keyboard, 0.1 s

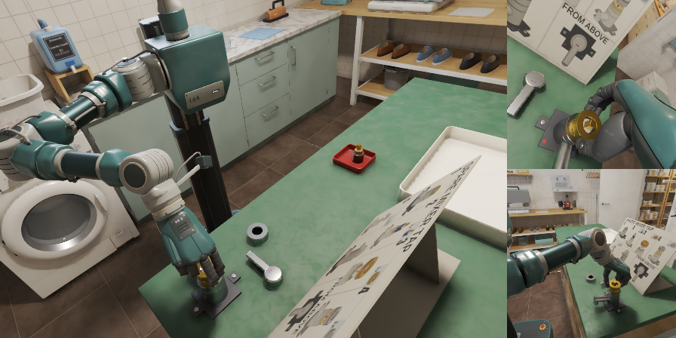R -155 499 337, -2 100 0, 62 1 -79, 40, tips 15 17 124, 24 71 125, 6 72 125, -10 43 56, -22 41 51. Camera 602, -8 62 78, 99 12 0

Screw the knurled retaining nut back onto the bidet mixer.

> f2 x15
